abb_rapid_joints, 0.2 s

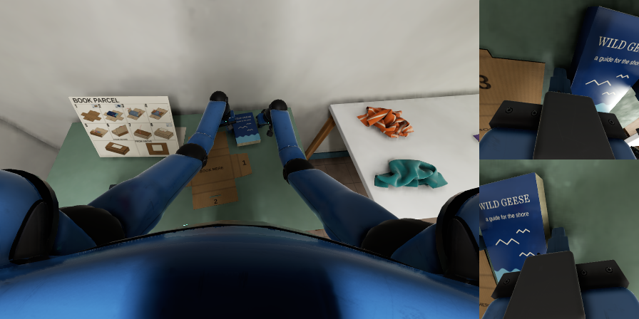R joints -8 36 55 12 -70 -10, 708 -88 25, 32 24 -92, 29 -95 -15, 0. L joints -10 42 46 8 -85 23, 666 81 24, 3 -15 -99, 23 -96 15, 0. Torso joints 672. Base. Camera 95 3 778, 46 2 -89, 4 -100 0
T_ROB_R: MoveAbsJ [-7.5,35.7,55.1,12.1,-70.2,-9.9], vmax, fine, tool0;
T_ROB_R: g_MoveTo 0.0;
T_ROB_L: MoveAbsJ [-10.0,42.1,46.4,8.2,-85.0,23.0], vmax, fine, tool0;
T_ROB_L: g_MoveTo 0.0;
Set_torso [671.7];
Set_base [0.0,0.0,0.0];

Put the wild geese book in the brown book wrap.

T_ROB_R: MoveAbsJ [-8.8,35.3,55.0,11.6,-69.4,-8.6], vmax, fine, tool0;
T_ROB_R: g_MoveTo 0.3;
T_ROB_L: MoveAbsJ [-10.9,43.2,43.5,8.1,-83.0,23.8], vmax, fine, tool0;
T_ROB_L: g_MoveTo 0.4;
Set_base [0.1,-0.1,0.0];
